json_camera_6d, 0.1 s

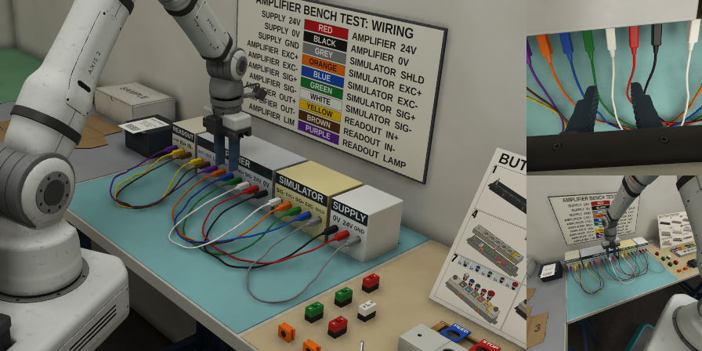R -81 -29 1529, -2 91 41, 66 32 -68, 36. Base. Camera 700, 4 -92 -40
{"arm": {"position": [-0.081, -0.029, 1.529], "rotation": [0.747, -0.256, 0.614, 0.665, 0.320, -0.675], "gripper": 0.036}, "base": [0.000, 0.000, 0.000]}

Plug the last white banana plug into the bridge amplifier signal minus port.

{"arm": {"position": [-0.110, -0.040, 1.495], "rotation": [0.745, -0.253, 0.617, 0.666, 0.318, -0.675], "gripper": 0.045}, "base": [0.000, 0.000, 0.000]}
